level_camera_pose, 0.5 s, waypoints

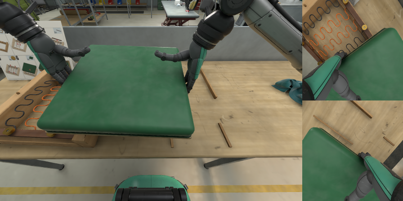R 54 219 293, -83 56 6, 56 83 1, 96, tips 15 -36 106, 21 130 107, 4 130 108, -12 131 104, -31 125 83. L -221 211 302, 83 56 -1, 56 -83 -4, 96, tips 15 36 106, 21 -129 107, 4 -130 109, -12 -130 105, -30 -124 84. Base. Head 0 38. Camera 412, 0 78 63, 100 0 0
R514555323417556506556583501096t500500500i500500500m500500500r500500500l500500500 L445553326583556499556417496096t500500500i500500500m500500500r500500500l500500500 B500500500 E500500

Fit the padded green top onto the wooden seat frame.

R511553323415553504553585501096t499501500i500475513m500499500r500495503 L448552325585553499553415495096t500500501i500523512r500507504l500499499 B500509500 E496500
